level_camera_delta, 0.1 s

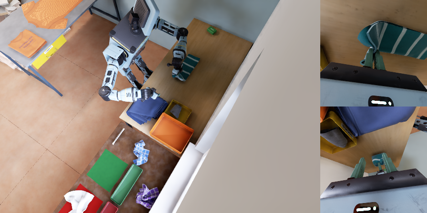R -78 1500 764, 37 82 44, -77 0 64, 50. L 127 1600 1012, 13 99 2, 53 -9 84, 7. Base. Camera 1725, -3 92 39, 100 3 0

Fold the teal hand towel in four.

R500500500 L512484519497501502498 B500500500
